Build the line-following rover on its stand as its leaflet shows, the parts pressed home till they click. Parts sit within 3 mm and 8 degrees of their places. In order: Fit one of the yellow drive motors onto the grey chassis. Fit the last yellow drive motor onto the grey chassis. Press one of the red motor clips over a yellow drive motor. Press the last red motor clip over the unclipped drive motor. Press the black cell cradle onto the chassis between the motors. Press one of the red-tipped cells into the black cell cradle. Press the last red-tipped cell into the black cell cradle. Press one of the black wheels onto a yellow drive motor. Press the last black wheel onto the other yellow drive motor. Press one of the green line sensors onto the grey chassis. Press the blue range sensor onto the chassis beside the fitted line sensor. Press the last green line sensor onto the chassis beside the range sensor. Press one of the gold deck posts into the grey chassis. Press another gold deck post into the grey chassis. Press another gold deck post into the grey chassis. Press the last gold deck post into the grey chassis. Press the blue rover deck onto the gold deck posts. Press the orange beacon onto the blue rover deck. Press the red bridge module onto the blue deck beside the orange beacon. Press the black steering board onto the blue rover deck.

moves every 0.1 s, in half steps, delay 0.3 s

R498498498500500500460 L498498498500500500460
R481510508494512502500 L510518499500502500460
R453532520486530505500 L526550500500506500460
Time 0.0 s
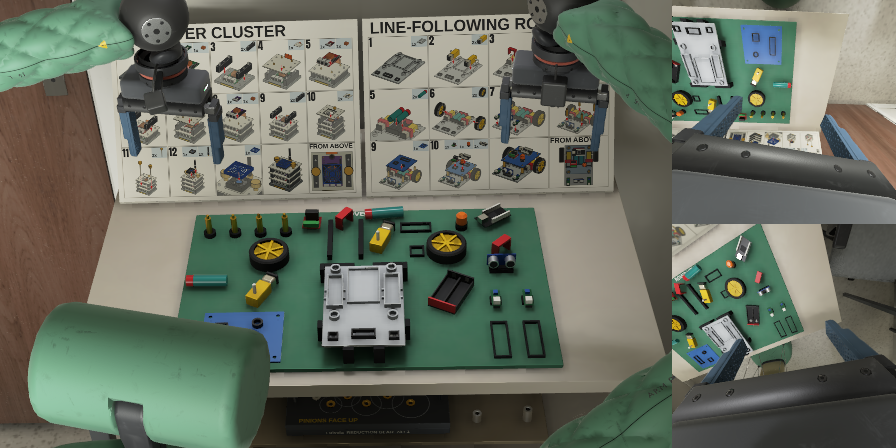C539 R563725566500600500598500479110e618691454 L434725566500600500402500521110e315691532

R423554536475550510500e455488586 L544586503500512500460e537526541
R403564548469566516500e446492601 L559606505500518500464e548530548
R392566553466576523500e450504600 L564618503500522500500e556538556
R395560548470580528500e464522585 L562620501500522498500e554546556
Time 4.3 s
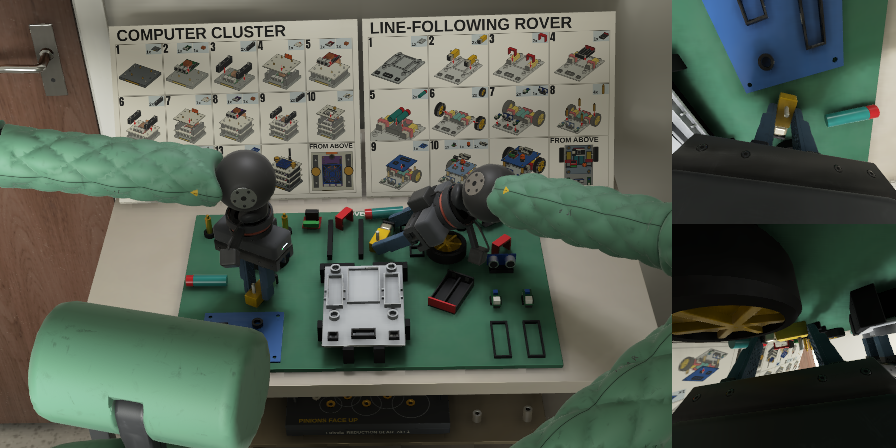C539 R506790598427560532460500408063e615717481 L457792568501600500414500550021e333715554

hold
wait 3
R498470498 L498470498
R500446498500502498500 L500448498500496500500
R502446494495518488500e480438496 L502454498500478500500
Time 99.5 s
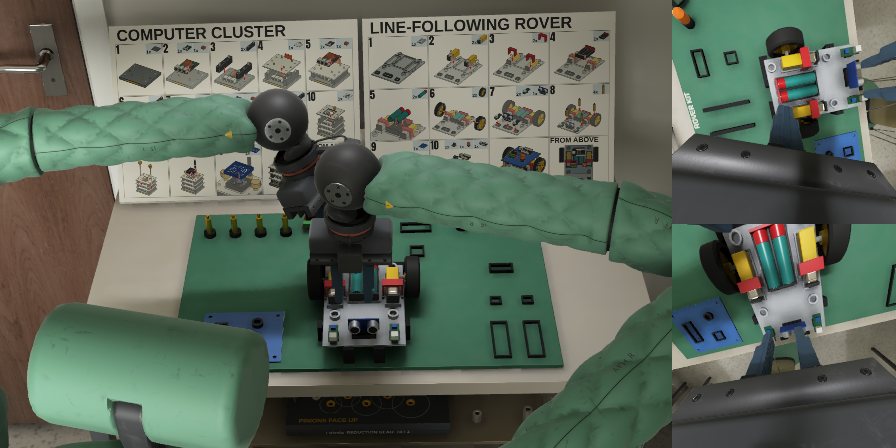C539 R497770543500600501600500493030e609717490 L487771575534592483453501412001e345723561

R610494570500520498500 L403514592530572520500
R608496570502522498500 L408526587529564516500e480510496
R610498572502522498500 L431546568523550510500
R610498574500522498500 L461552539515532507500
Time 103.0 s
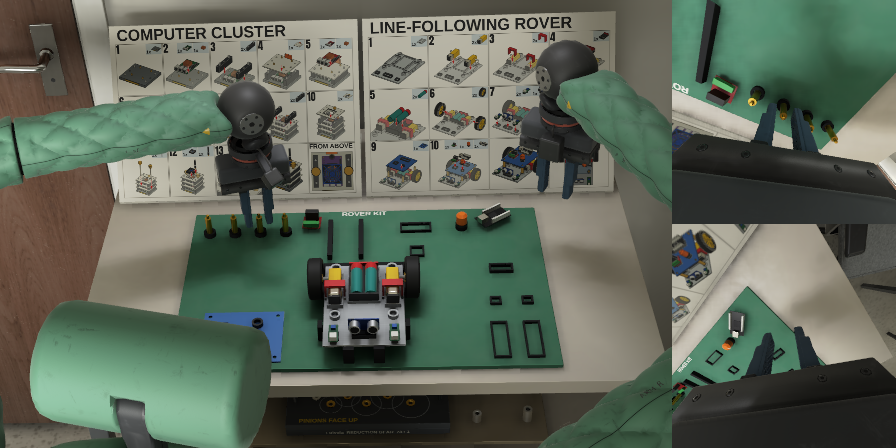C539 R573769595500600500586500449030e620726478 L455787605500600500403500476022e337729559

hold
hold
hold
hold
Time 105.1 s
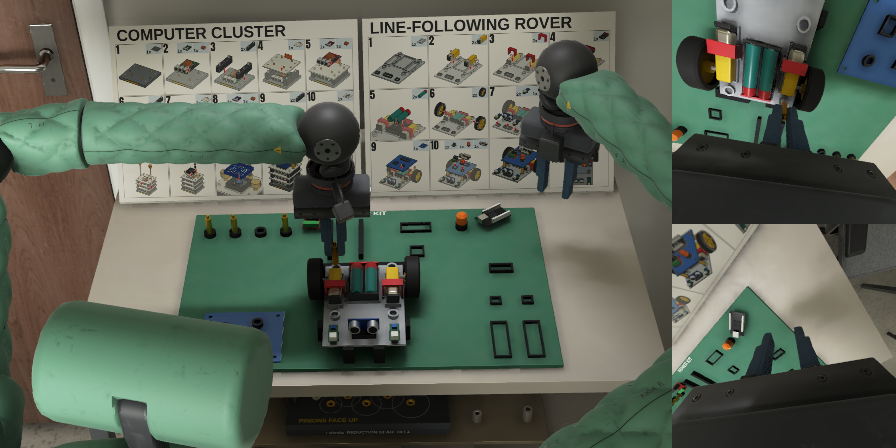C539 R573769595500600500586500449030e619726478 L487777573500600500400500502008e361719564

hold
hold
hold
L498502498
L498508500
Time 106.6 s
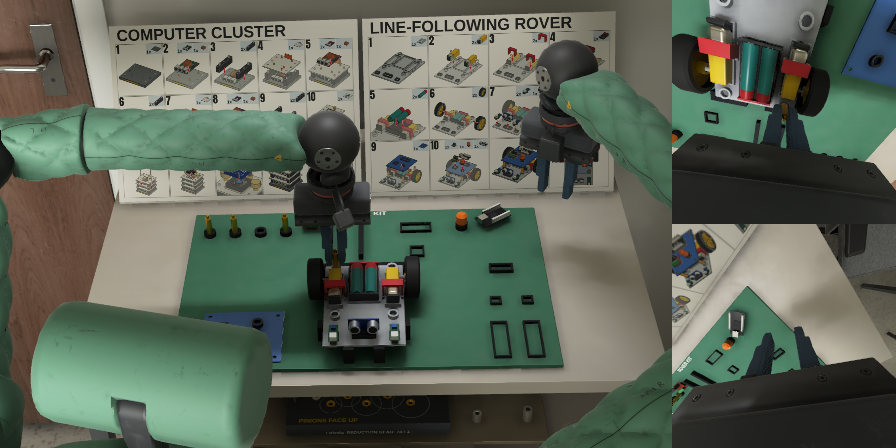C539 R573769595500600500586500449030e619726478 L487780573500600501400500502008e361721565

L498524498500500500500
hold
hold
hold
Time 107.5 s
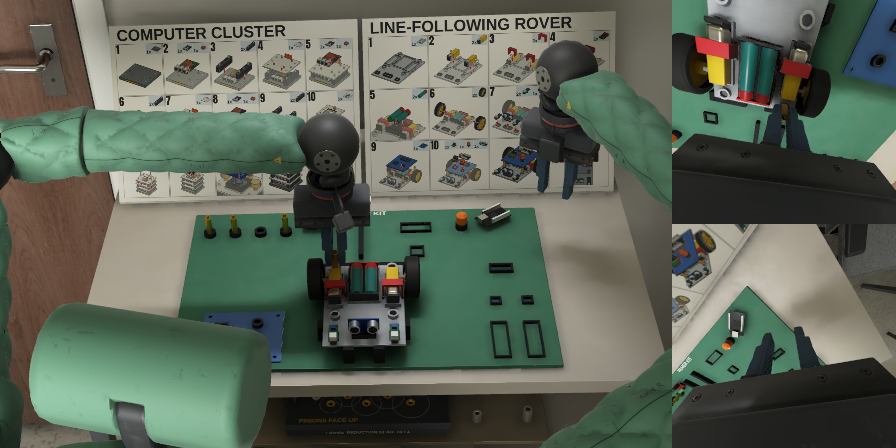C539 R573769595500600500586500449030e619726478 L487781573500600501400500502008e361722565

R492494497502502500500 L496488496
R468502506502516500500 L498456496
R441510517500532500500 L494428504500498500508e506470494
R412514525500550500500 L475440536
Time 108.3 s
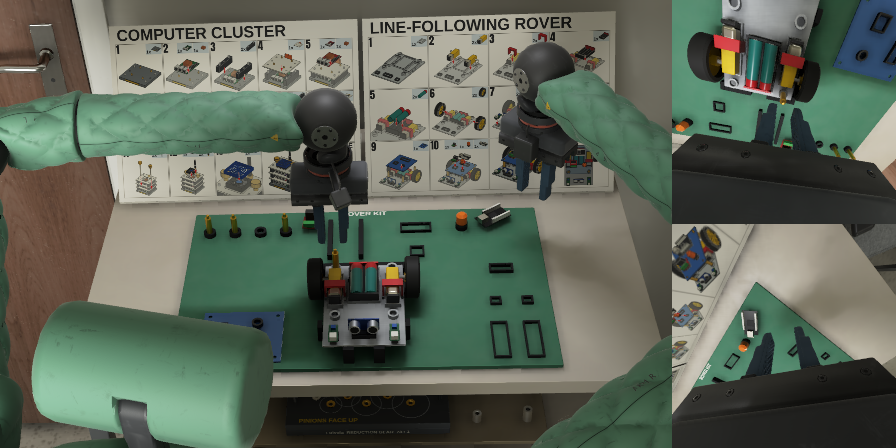C539 R562771598500600500573500432030e616725484 L485770576500600501400500502021e359717563

R455544512500538500500 L445528587
R480530504502520502500 L459538563500500500500e486530503
L477542534
R500496496 L489528513
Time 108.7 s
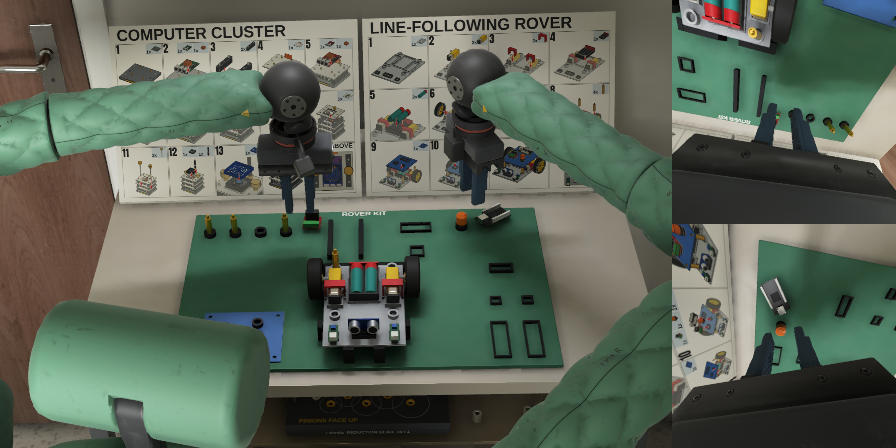C539 R540778605501600500532499405030e606724496 L472773596500600500400500502021e350722562

L494510504
hold
hold
hold
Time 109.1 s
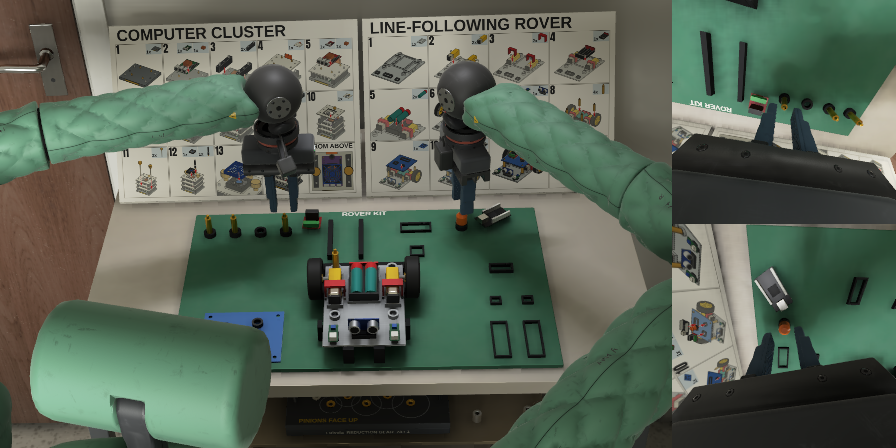C539 R538782605500600500524500403030e605726497 L466781605500600500400500502021e346726562

hold
L500496498
R500496498
hold
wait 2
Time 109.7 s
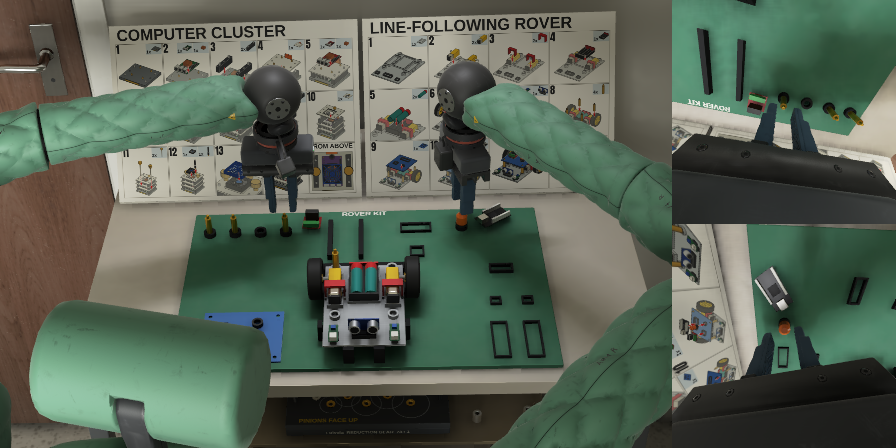C539 R538782605500600500524501403030e605726497 L466781605500600500400500502021e346726562

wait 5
L498508498
L498520498
L498526498
L500524498
L500518498
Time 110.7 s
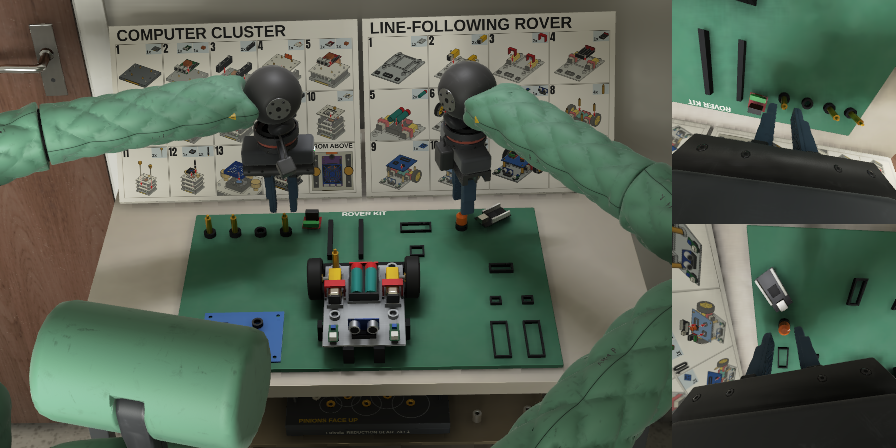C539 R538782605500600500524501403030e606726497 L466781605500600500400500502021e346726562

L498512498
hold
hold
L500496498500500500479
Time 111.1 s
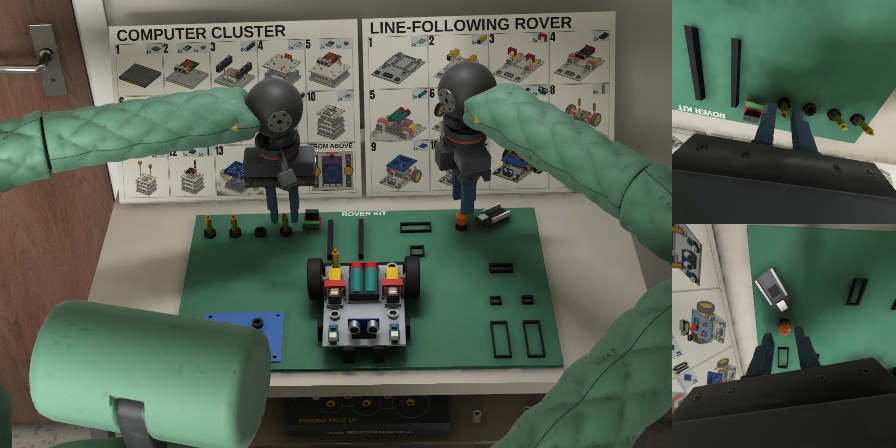C539 R538782605500600500524500403030e606726497 L466787605500600500400500502021e346729563

hold
hold
hold
hold
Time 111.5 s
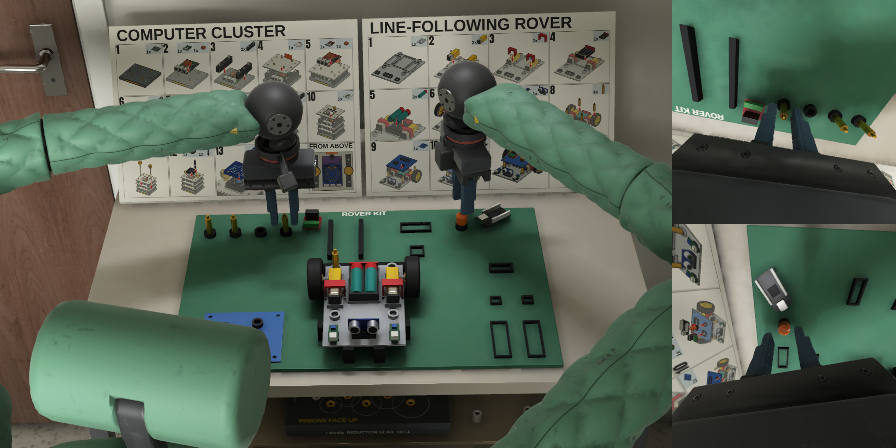C539 R538782605500600500524501403030e606726497 L466788605500600500400500502015e346729563

hold
L498470498
L504444494
L532438471
L562450445e559478511
L585460429e577476514
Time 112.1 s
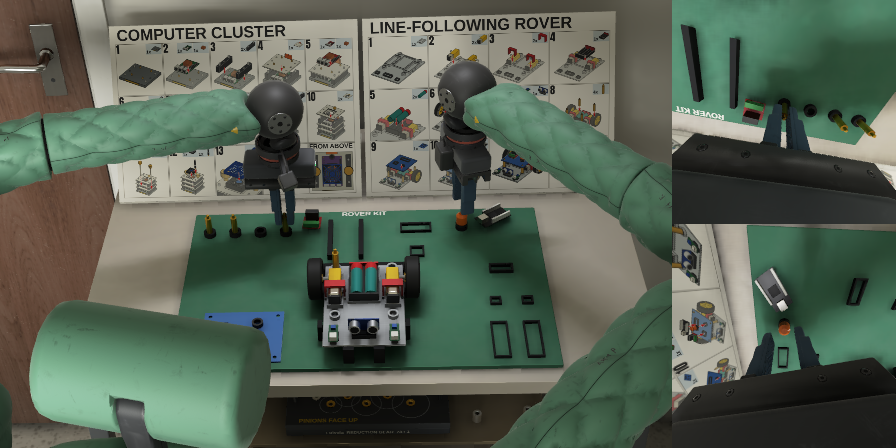C539 R538782605500600500524501403030e606726497 L466787605500600500400500502008e346729563

L593468427e583480514
L592478425e585488513
L590482425e587490511
L590490425500502500500e591498511
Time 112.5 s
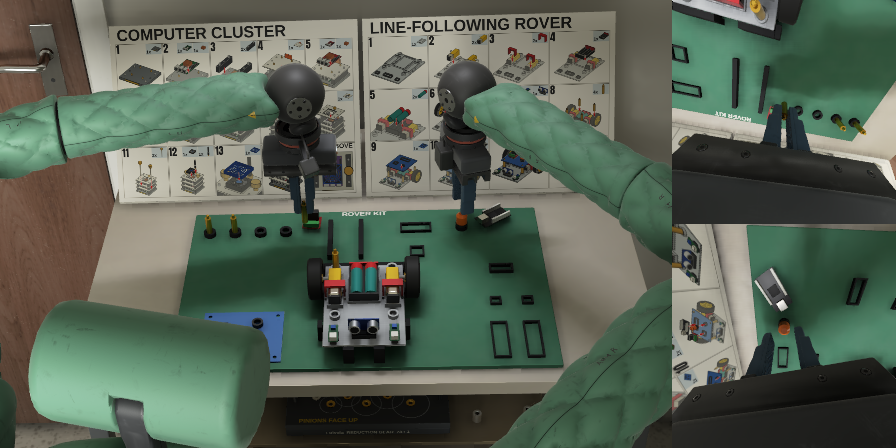C539 R538782605500600500524500403030e606726497 L477775597500600500400500502008e355722564

L588498425e591502509
L568514441e575512508
L545524458e549516506
L521520480
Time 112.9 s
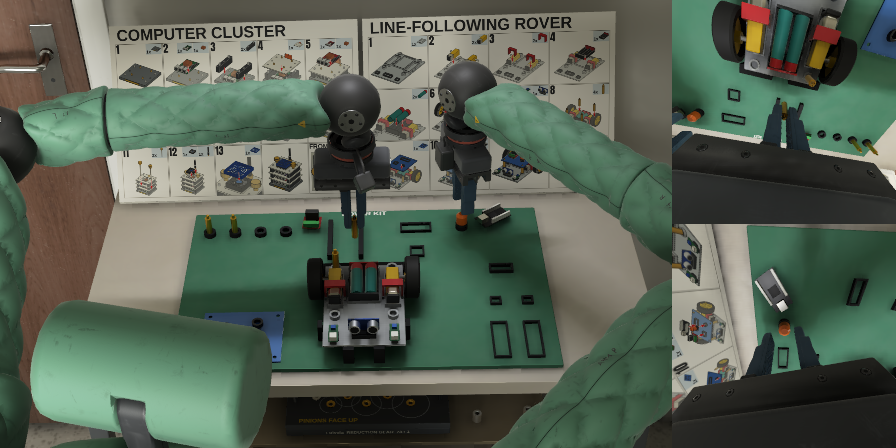C539 R538782605500600500524500403030e605726497 L497772581500600500400500502008e372718566

hold
L498496498
hold
hold
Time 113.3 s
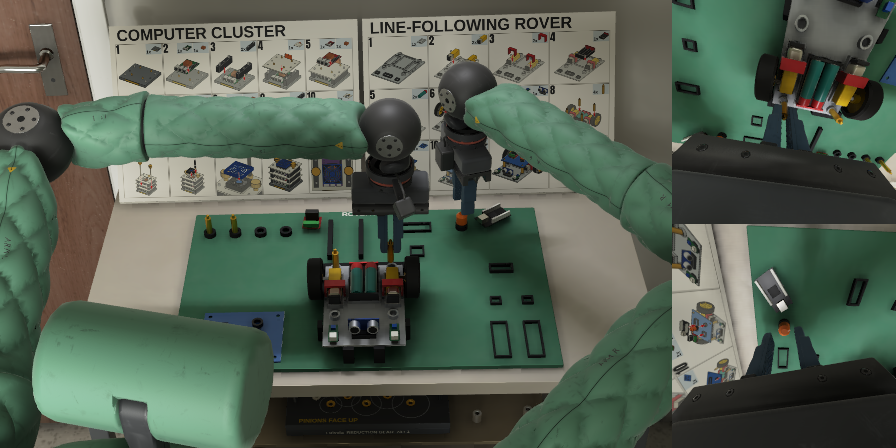C539 R538782605500600500524501403030e605726497 L508776573499600500400499502008e382718567

hold
hold
L496496500
hold
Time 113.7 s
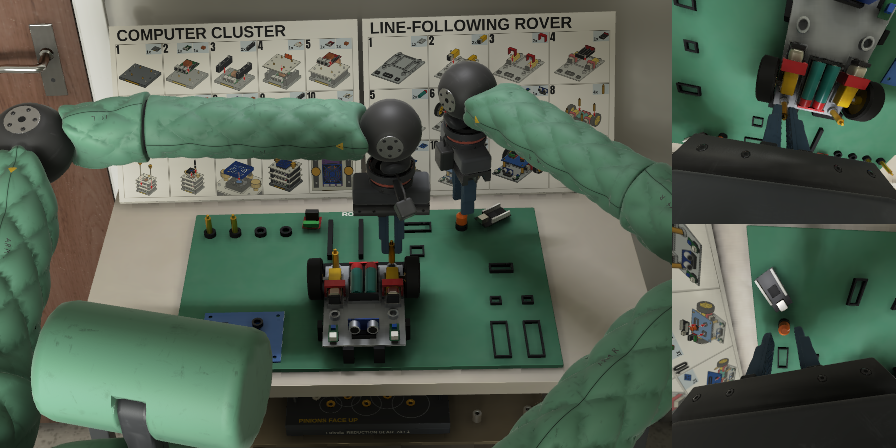C539 R538782605500600501524501403030e605726497 L508776573500600500400500502008e382718567

L496496498
hold
L498498498
hold
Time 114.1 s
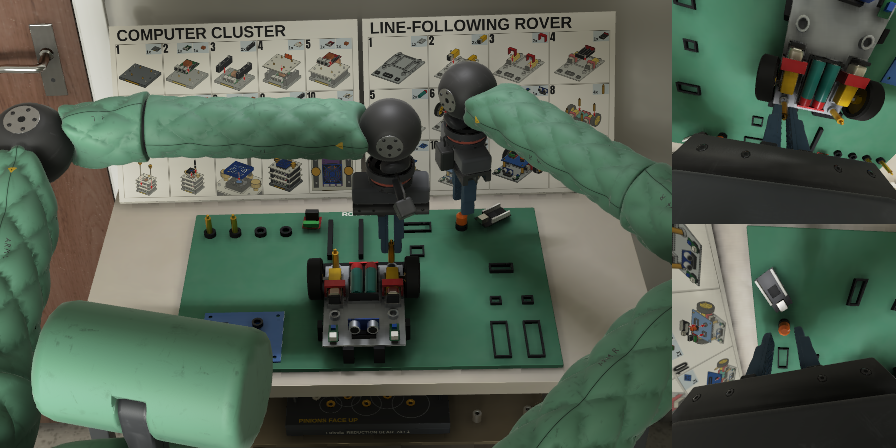C539 R538782605500600500524501403030e605726497 L508776573500600500400500502008e382718567

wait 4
L498500496
L500506496500498498500
L500510498
L498512498
L498510498
L498508498
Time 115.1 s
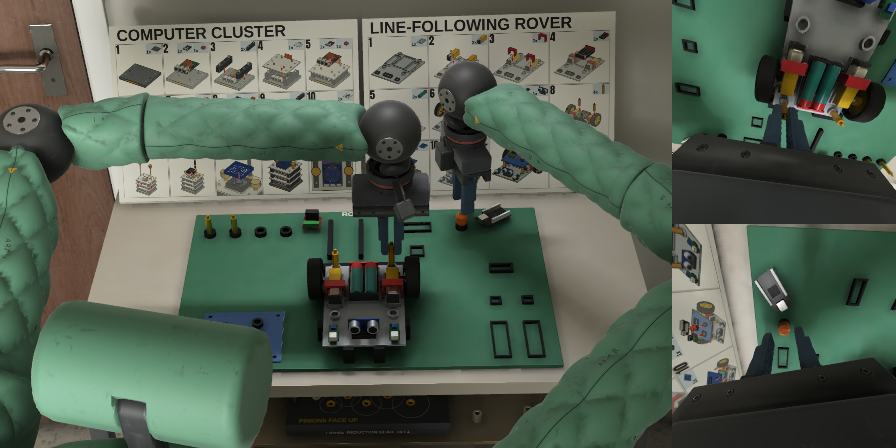C539 R538782605500600500524501403030e605726497 L508777572500600500400500502008e382719567

hold
L498500498
hold
hold
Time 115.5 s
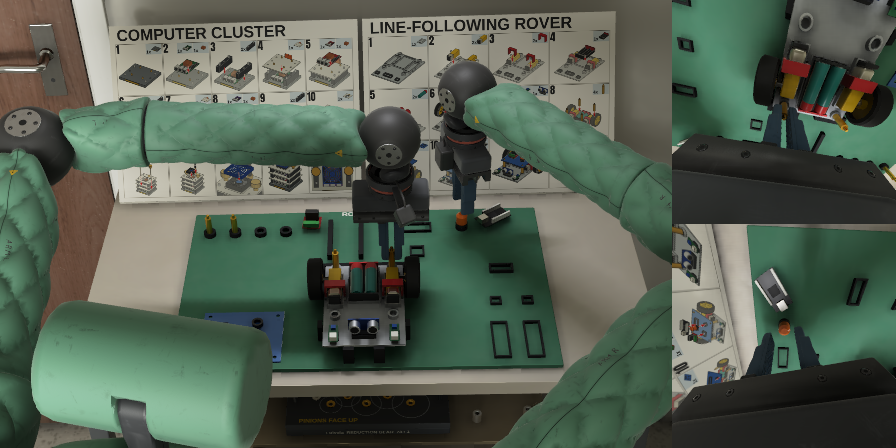C539 R538782605500600500524501403030e605726497 L508780573500600500400500502008e382720567

L498506498
L498512498
L498518498
L498524498
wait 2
L498508498
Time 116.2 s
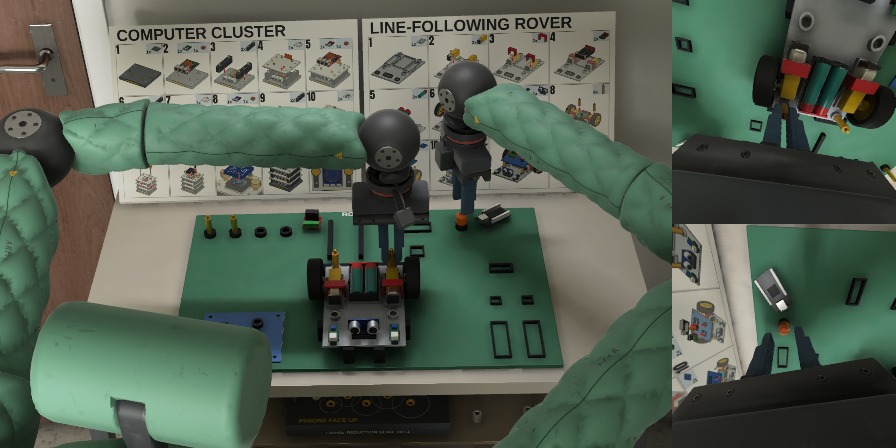C539 R538782605500600501524501403030e605726497 L508780573501600500400500501008e382721567

L498498498498500500510
L498496496500500500505
L498496496
hold
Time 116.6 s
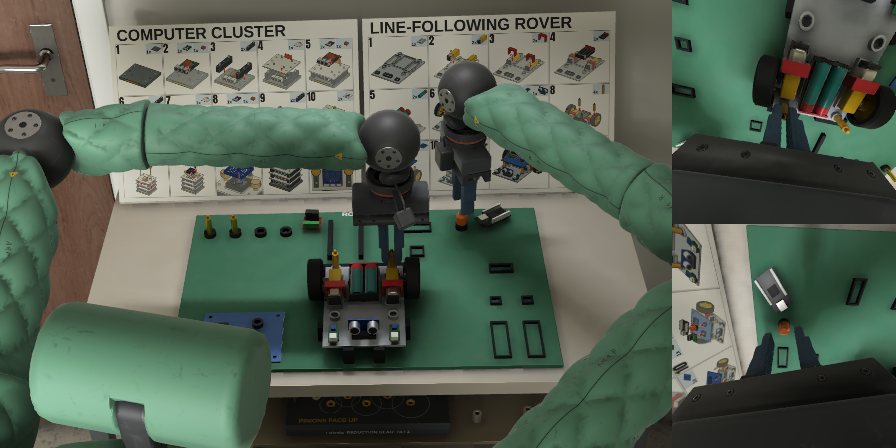C539 R538782605500600501524501403030e605726497 L508781573500600500400500501008e382721567

hold
hold
L498492498
L498470500
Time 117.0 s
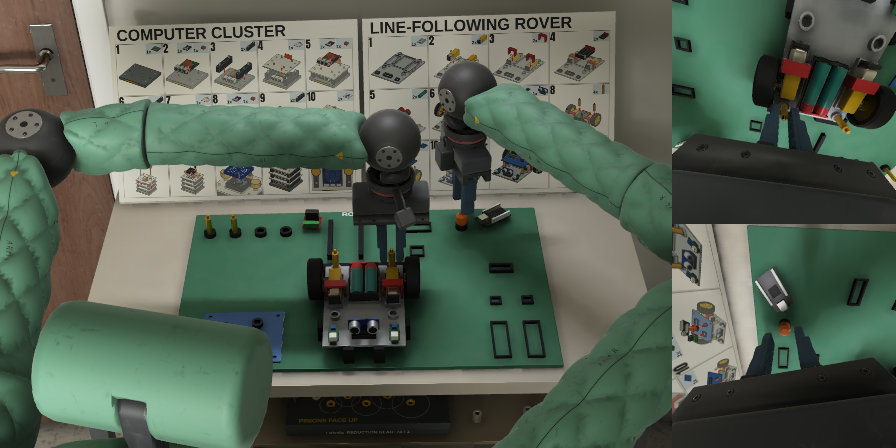C539 R538782605500600500524501403030e605726497 L508780573500600500400500501013e382721567

L490446503
L455444518e465484495
L414458535500500500509e427492494
L387472549e405506493
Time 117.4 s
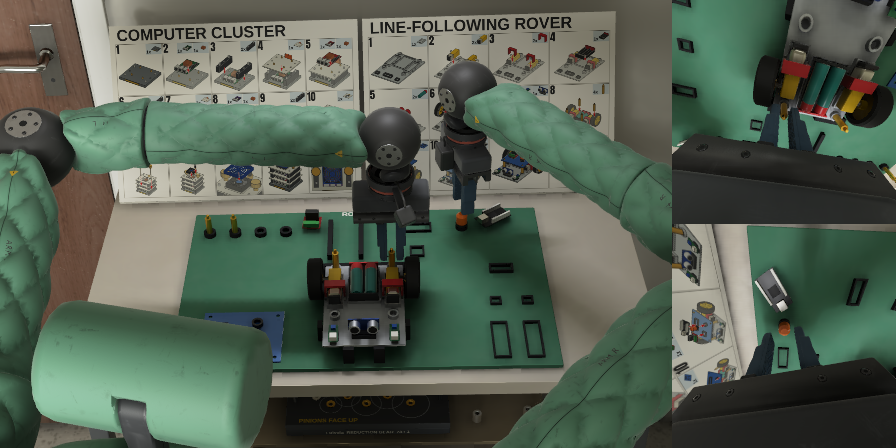C539 R538782605500600500524501403030e605726497 L508778573500600500400500502013e382720567

L380482555e401518492
L384488553e407522489
L386492551e409520485
L382496553e408520481
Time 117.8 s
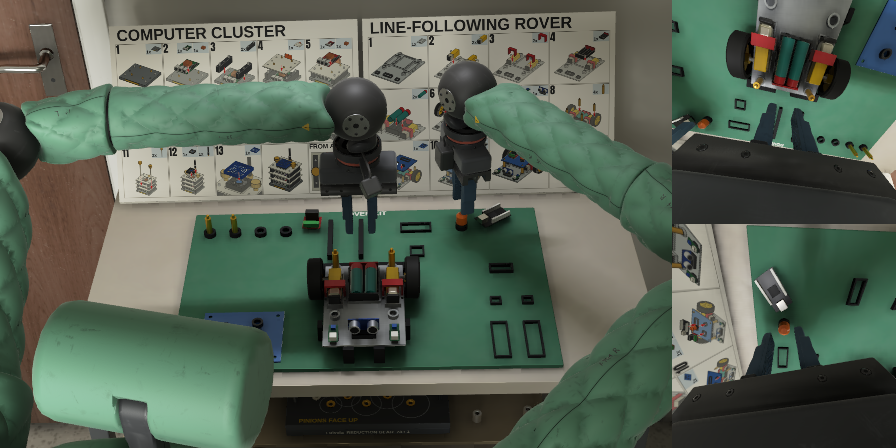C539 R538782605500600501524501403030e605725497 L497770577500600500400500502022e367716565

L382500553e412524479
L382506551e418528478
L382512551e422528476
L384522553e426534476
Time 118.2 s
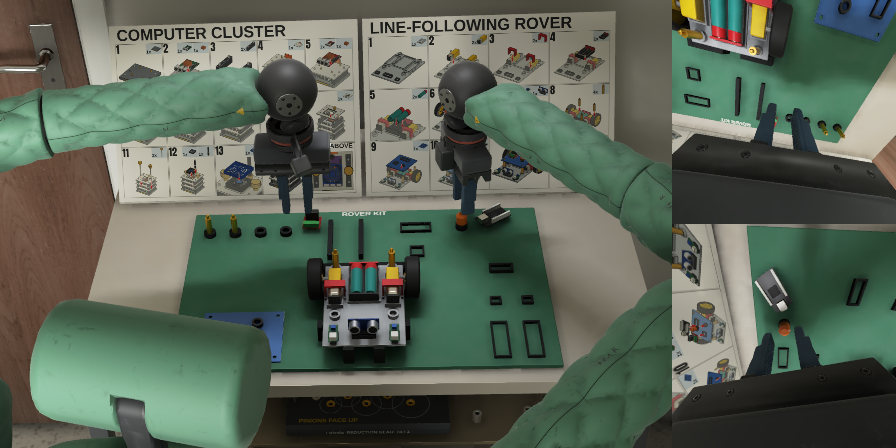C539 R539782605500600500524501403030e606726497 L473768589501600500400501502022e346719561

L393532548e434538477
L422546534e457540487
L457552517e482532497
L483536507
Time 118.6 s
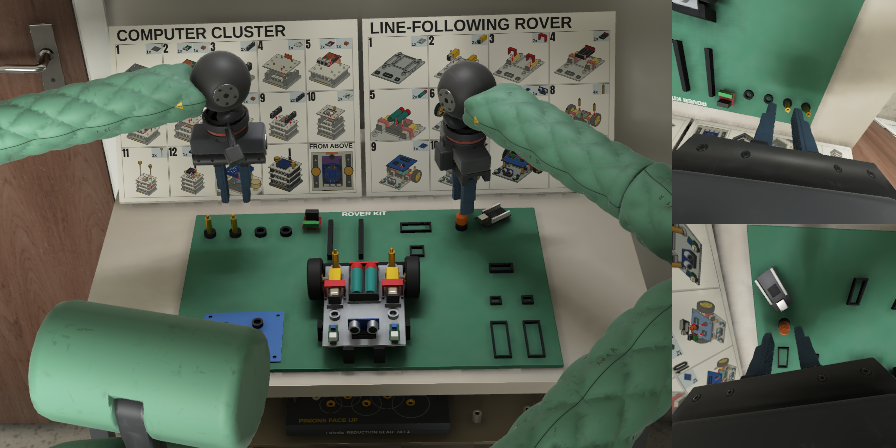C539 R538782605500600501524501403030e606726497 L445771601500600500400500502022e327724554

L496512500
hold
hold
hold
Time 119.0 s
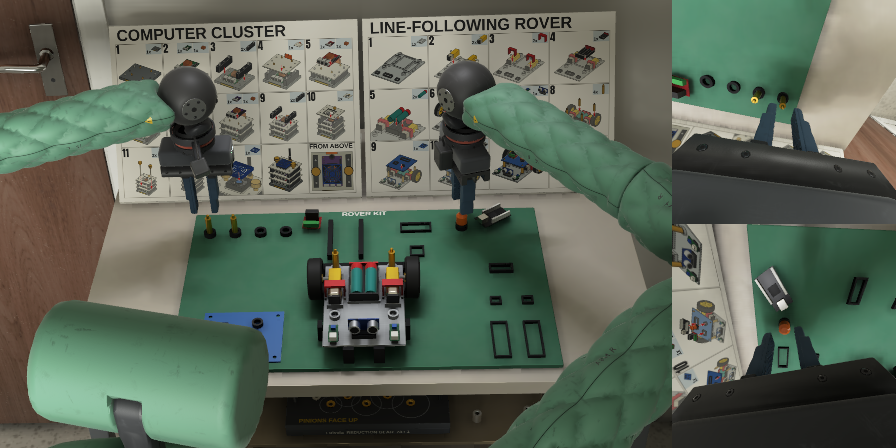C539 R538782605500600500524500403030e606726497 L434780606500600500400500502022e319729551

L500498498
L502498498
hold
L502498498
hold
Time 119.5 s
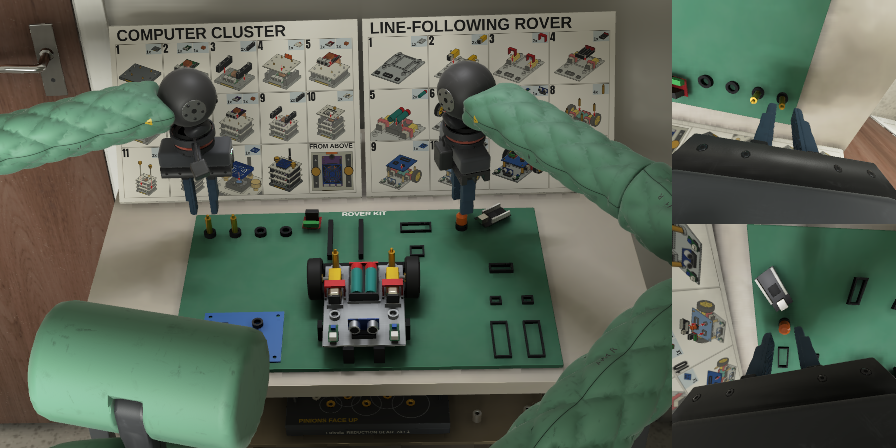C539 R538782605500600500524500403030e605726497 L434781606500600500400500502022e319729551

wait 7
L502508498
L502518498500502500500
L502526498
L502522498
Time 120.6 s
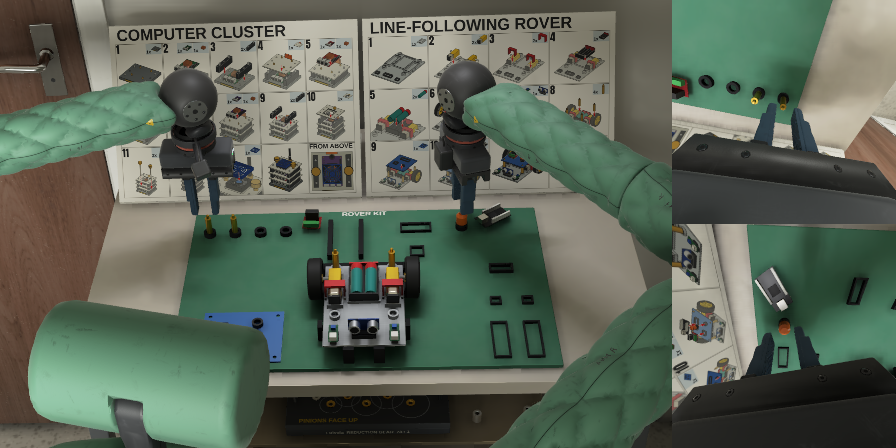C539 R538782605500600500524500403030e606726497 L434781606500600500400500502022e319729551

L500516498
L500510498
hold
hold
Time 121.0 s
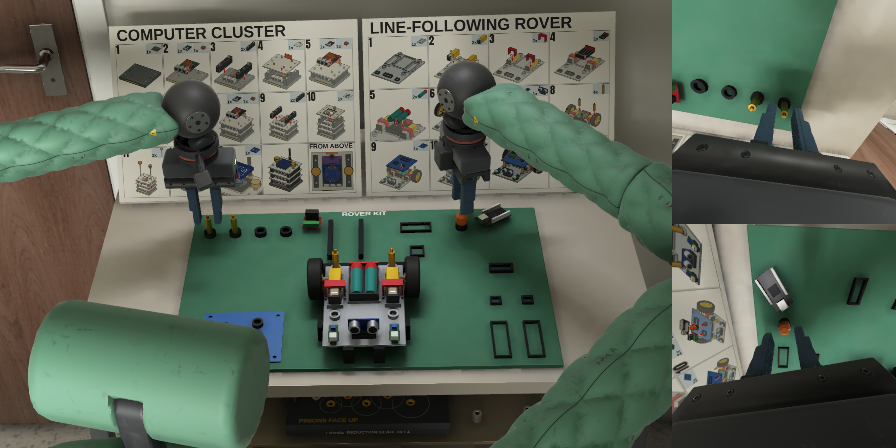C539 R538782605500600500524500403030e605726497 L434786606500600500400500503022e320732552

L500496498500500500478
hold
hold
L500498498
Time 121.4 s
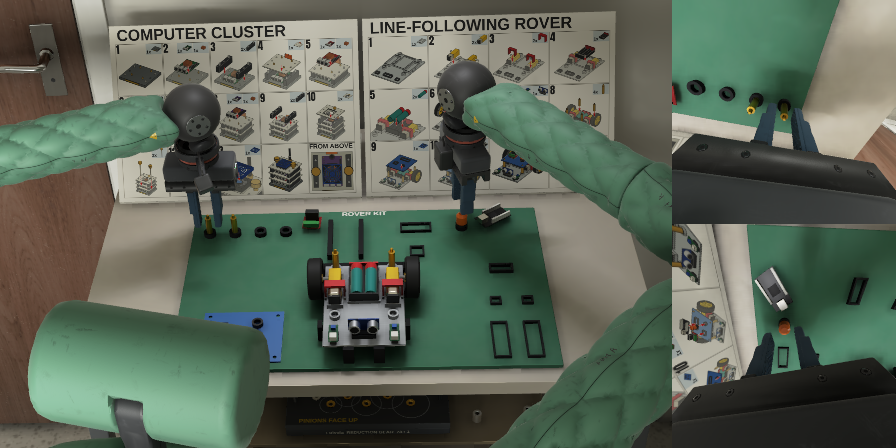C539 R538782605500600500524500403030e606726497 L434788606500600500400500502022e320733552

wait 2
L500458498
L504422494
L529416466e525464506
L555438434
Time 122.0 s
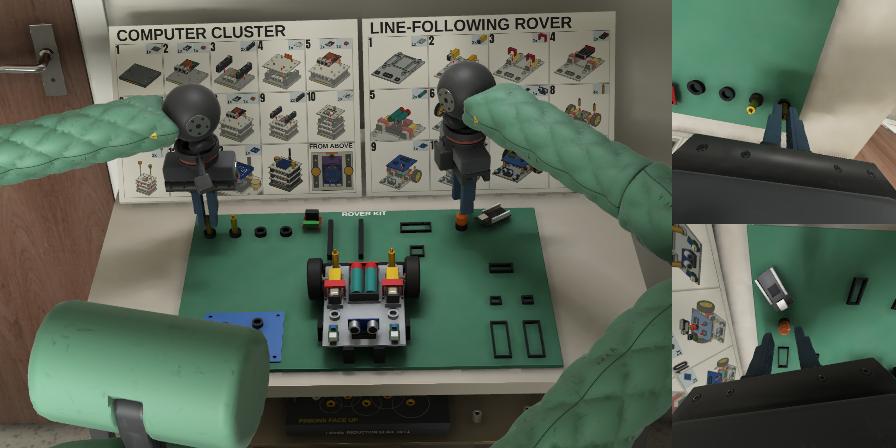C539 R538782605500600500524500403030e605726497 L434788606500600500400500502008e320733552

L575452412
L577464408
L581472405e562476523
L581478403e566476523
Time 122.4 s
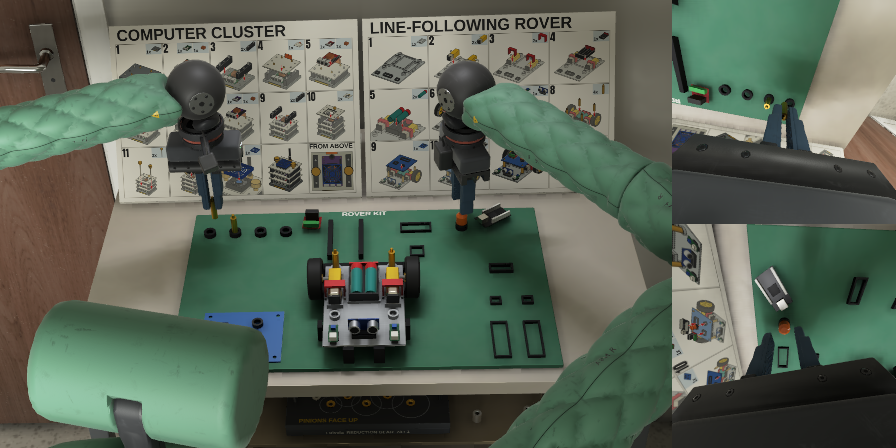C539 R538782605500600500524500403030e606726497 L440774599500600500400500503008e323725552

L581482401e570478523
L583488401e576484524
L581492403e580486524
L581498401e586488523
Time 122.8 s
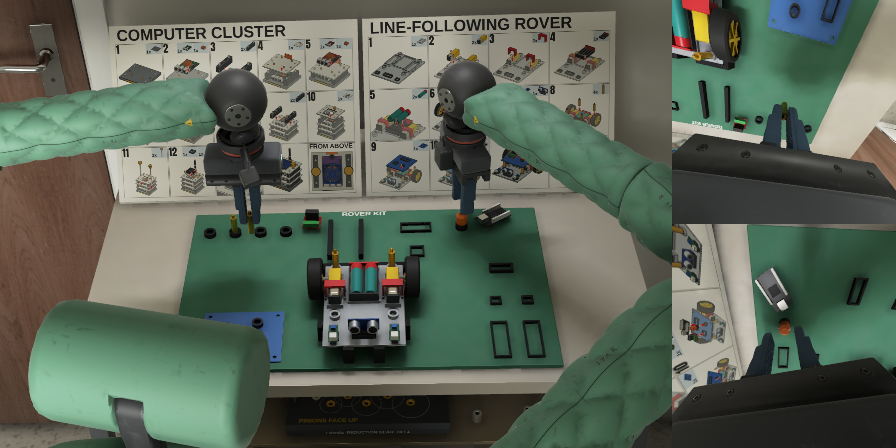C539 R538782605500600500524500403030e605726497 L455768583500600500400500502008e333719556

L579510406500500500500e586490521
L575522410
L549540438
L525550466
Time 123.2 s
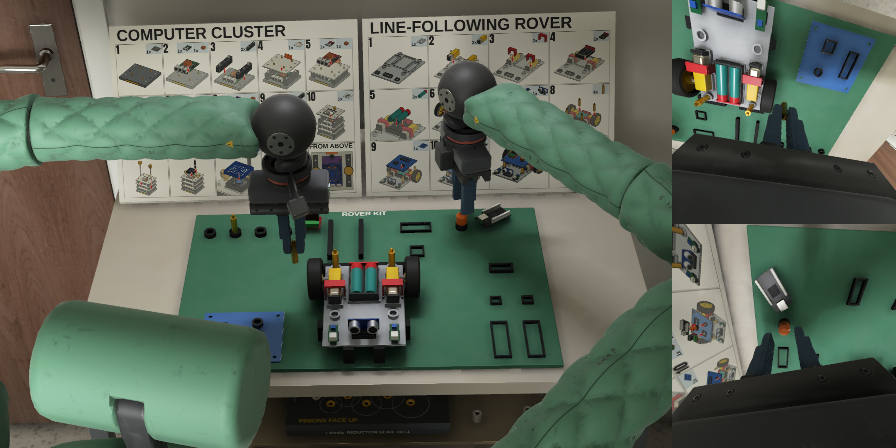C539 R538782605500600500524500403030e605726497 L474767561500600500400500502008e348714560

L505536488
L498510496
L498498498
hold
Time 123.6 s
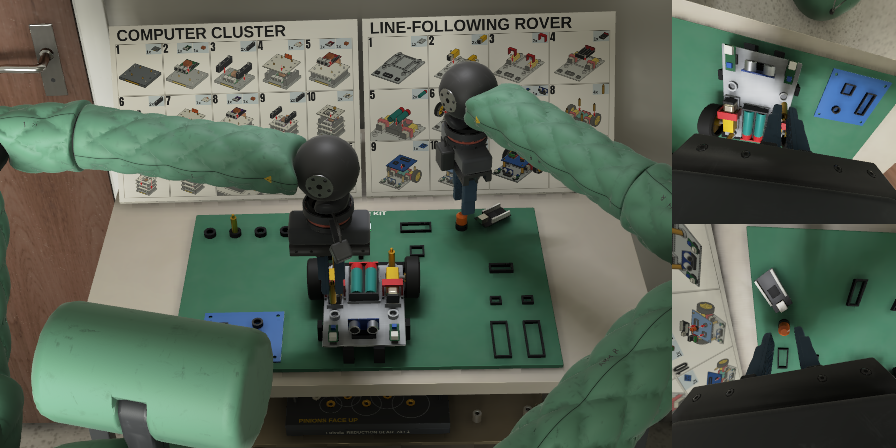C539 R539782605500600501524501403030e605726497 L486775547499600500400499502008e362715563

hold
hold
hold
hold
